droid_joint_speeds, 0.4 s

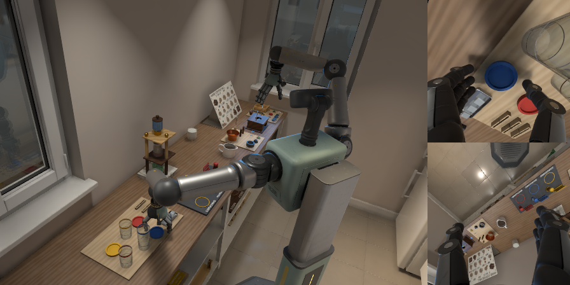R joints 156 11 -142 79 -84 67 39, 525 -193 562, 0 0 -100, 0 100 0, 126, tips 0 -75 145, 23 74 147, 0 74 147, -23 74 147. L joints 90 88 -116 104 -64 -6 -6, 355 530 54, -1 0 -100, 35 94 0, 87, tips 0 53 145, 23 -52 146, 0 -52 147, -23 -52 147. Torso joints 791. Base. Camera -645 906 1198, 72 -47 -52, -50 -86 9

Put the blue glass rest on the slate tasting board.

[0.00, 0.00, 0.00, 0.00, 0.00, 0.00, 0.00, 0.00, 0.000, 0.000, 0.000, 0.000, 0.000, 0.000, 0.000, 0.000, 0.000, 0.000, 0.000, 0.000, -0.02, 0.00, -0.01, -0.02, 0.03, 0.00, -0.02, 0.30, 0.000, 0.000, 0.000, 0.000, 0.000, 0.000, 0.000, 0.000, 0.000, 0.000, 0.000, 0.000, 0.000, 0.000, 0.000, 0.000]
